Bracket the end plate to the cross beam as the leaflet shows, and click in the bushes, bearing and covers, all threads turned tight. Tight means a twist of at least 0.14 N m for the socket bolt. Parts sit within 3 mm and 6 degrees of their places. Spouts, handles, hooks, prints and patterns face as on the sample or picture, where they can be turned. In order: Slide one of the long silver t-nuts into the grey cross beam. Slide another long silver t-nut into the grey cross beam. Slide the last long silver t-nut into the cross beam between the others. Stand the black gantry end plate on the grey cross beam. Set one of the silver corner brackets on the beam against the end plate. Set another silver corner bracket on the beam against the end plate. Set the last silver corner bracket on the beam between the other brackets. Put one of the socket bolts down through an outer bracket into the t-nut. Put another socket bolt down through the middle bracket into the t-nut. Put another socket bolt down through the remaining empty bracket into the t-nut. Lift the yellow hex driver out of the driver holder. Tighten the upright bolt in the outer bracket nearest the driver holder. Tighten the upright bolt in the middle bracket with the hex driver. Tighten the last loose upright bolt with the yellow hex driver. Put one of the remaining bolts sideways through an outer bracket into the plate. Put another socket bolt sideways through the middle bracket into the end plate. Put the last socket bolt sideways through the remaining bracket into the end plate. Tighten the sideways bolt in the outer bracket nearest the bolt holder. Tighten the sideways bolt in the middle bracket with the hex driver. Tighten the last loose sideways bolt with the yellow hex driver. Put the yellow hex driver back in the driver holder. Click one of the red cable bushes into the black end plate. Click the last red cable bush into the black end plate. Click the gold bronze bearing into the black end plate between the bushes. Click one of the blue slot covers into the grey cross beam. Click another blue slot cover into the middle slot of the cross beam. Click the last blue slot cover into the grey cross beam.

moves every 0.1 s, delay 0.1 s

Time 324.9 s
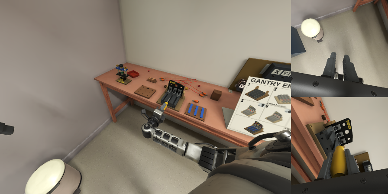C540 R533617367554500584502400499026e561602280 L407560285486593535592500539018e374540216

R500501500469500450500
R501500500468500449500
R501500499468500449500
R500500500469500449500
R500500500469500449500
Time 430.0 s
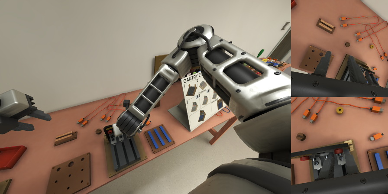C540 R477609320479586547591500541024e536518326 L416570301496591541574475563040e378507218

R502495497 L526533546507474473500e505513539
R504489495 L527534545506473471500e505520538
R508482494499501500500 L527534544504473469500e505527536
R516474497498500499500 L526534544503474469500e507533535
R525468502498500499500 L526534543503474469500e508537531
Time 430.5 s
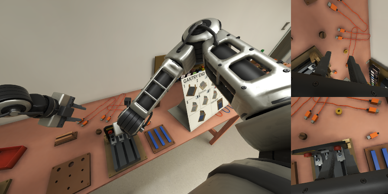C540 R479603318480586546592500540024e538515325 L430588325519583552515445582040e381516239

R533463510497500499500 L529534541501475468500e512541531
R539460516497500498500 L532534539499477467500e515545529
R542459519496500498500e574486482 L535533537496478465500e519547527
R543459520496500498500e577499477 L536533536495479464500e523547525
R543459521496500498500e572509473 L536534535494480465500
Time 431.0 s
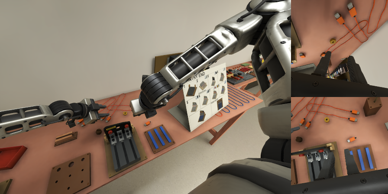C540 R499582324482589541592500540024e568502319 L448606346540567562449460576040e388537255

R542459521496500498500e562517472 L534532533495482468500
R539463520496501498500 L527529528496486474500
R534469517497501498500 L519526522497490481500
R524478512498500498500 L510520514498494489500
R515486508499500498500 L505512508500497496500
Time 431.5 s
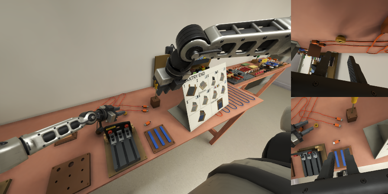C540 R519563334484592535592501540024e598509305 L463621360552551569421499561040e404564262

R507494505
R502498502 L500502501
hold
R500500500
hold
L501501500
L502503500
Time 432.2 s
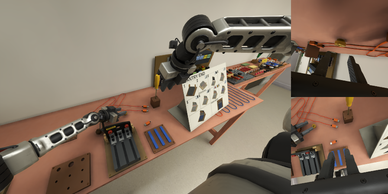C540 R522560335485593535592500540024e601510303 L463624361551550570420500560040e408569262

L504508502
L504511503500499499500
L504512504
L503511504
L503508503
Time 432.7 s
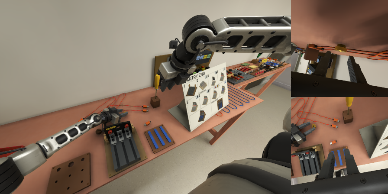C540 R522560335485593535592500540024e601510303 L465628363551550570419500559040e412573262

L502505501
hold
hold
L500500500500500500460
hold
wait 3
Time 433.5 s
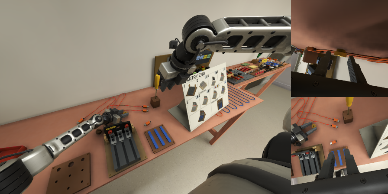C540 R522560335485593535592500540024e601510303 L466630363551550570419500559040e415576262

hold
hold
hold
R501507499499500500503 L500497500
R502516497497500499500 L500493500500500501500
R503530494495500498500 L499485500501501503500
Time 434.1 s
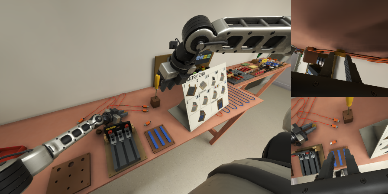C540 R522561335485593534592500540027e601511303 L466630363551550570419500559025e415575262

R504541492493500497500 L499478499501503506500
R505543492493500497500 L498474497502504510500e481457514
R505538493494500497500 L498474495503506513500e483457511
R505535493494500497500e497516508 L497476493503506514500e486472503
R505541492493500497500e496520509 L499473489504508518500e485484495
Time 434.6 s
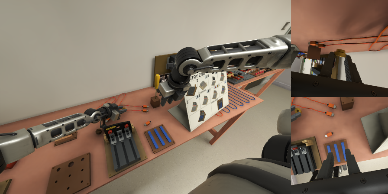C540 R524580331490597524592500540027e600516306 L465619362548554569424486563025e407558267

R506553490491500496500e493522511 L500466481507512527500e482481493
R507560488490500496500e491524512 L503463472508516535500
R507561488490500496500 L507467463507519538500
R506557489492500496500e488525512 L511472457505521538500
R504548492494499497500 L513475454503522537500
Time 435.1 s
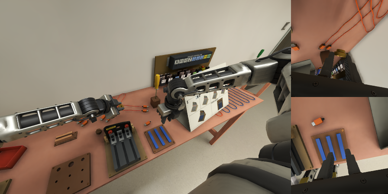C540 R527609326497600507592500540027e595527313 L466602350532567566459447574025e399545265

R503536495496500498500 L514476452501523536500
R502522497498500499500 L515476451499524536500
R501511499499500500500 L513479452496524536500e523448511
L511486455495525535500e531450511
L506499461493526534500
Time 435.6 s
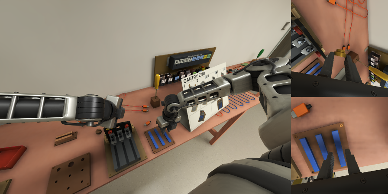C540 R528626324500600500592500540027e591535316 L473588325510580560531441574025e404520269

L501516469491527534500
L496530478490526531500
L493538487490523527500
L491537495492518521500
L492529502494512514500
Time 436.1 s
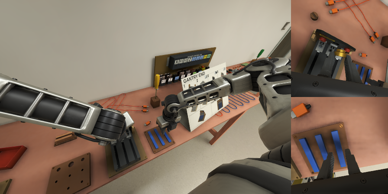C540 R528626324500600500592500540027e591535316 L472598310486586549585485551025e420510276

L494520505497507507500
L496511505
L497505504
hold
L500500501
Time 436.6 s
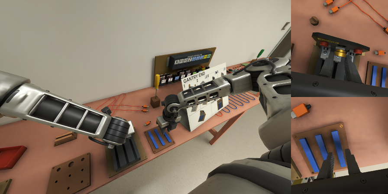C540 R528626324500600500592500540027e591535316 L469608312480586546592500540025e425515278

hold
hold
L500499500500500501500
L500499500501500501500
L500499501502500501500
L499499502502500501500
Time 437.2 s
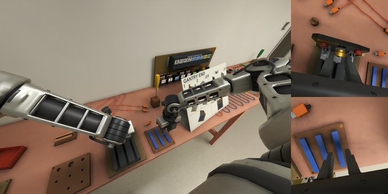C540 R528626324500600500592500540027e591535316 L469607312480586547592500540025e425514279

L499499504502500502500
L498499505
L498500505
L498500504
L498500504
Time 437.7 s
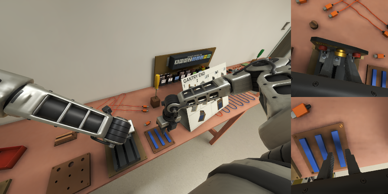C540 R528626324500600500592500540027e591535316 L469607314478584549592501540025e426514279

L498500505
hold
L500500501
hold
hold
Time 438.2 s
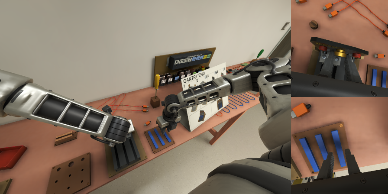C540 R528626324500600500592500540027e591535316 L468607314478585549592501540025e426515279

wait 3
L499500503
L498500505
L496499508
L494499512
L493500516
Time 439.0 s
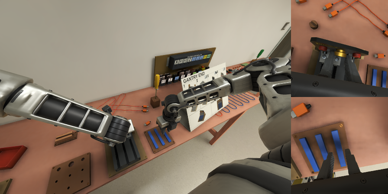C540 R528626324500600500592500540027e591535316 L468607315478585548592501540025e425515279

L491500519
L490500522
L489500523
hold
hold
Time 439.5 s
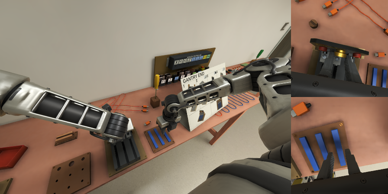C540 R528626324500600501592500540027e590535317 L468607316480587546592501539025e424515280

L490499522
L491499520
L493499517
L495499513
L496499509
L498499505
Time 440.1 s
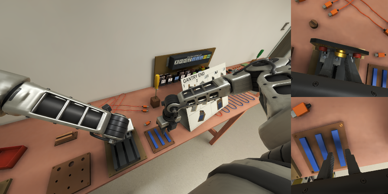C540 R528626324500600500592500540027e590535317 L468607315479586546592501539025e425515279

L499499503
L499499502
L500499502
hold
hold
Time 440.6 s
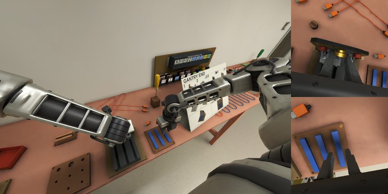C540 R528626324500600500592500540027e591535316 L468607314478585548592501540025e425515279

L499499503
L498499505
L497499508
L495499511
L494499514
L492499518
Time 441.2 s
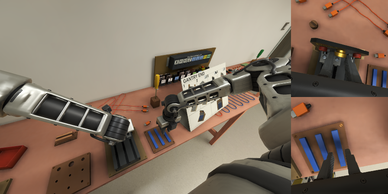C540 R528626324500600500592500540027e590535317 L468607315479586547592501539025e425515279

L491499521
L490499524
L489499526
L488499527
hold
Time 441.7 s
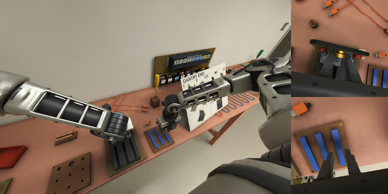C540 R528626324500600500592500540027e590535317 L467608317479587545592501540026e424515279

hold
L492499520
L493499517
L495499513
L497499508
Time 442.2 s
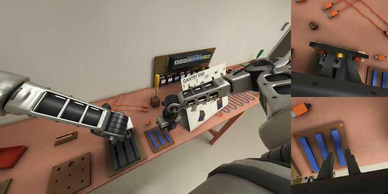C540 R528626324500600500592500540027e590535317 L467608317479586546592501540025e424515279

L499498504
L501498499
L502499497
L502499496
L502499497
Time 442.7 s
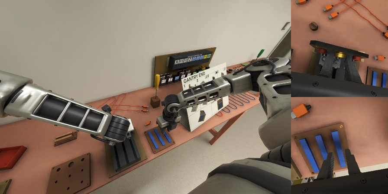C540 R528626324500600500592500540027e591535316 L468607315478584549591501540025e425515279

hold
hold
L500499500500500500510
L500500500500500500509
hold
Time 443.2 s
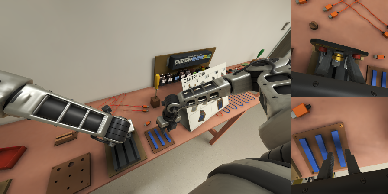C540 R528626324500600500592500540027e591535316 L468607315478584549592501540035e425515279

hold
L500501498
L501502496
L502502495
L503502495
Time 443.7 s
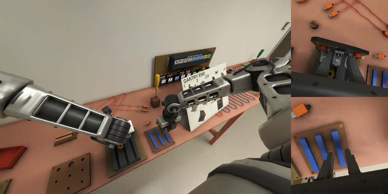C540 R528626324500600500592500540027e591535316 L469608314478584549591501540034e425515279

L502502496
L501501497
hold
hold
L500500501500500500466
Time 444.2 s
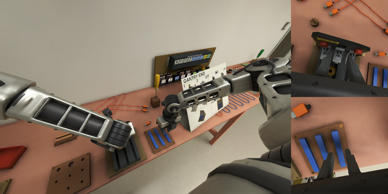C540 R528626324500600500592500540027e591535316 L469608312478584549592501540034e426516279

hold
L500500500
hold
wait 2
L499500502
L498500503
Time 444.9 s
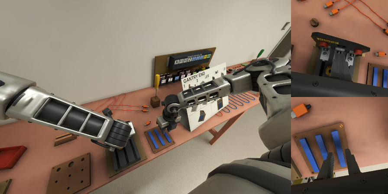C540 R528626324500600500592500540027e591535316 L469608312478584549592501540000e426516279

L497500505
L497500507
L497500507
L497500507
L497500507
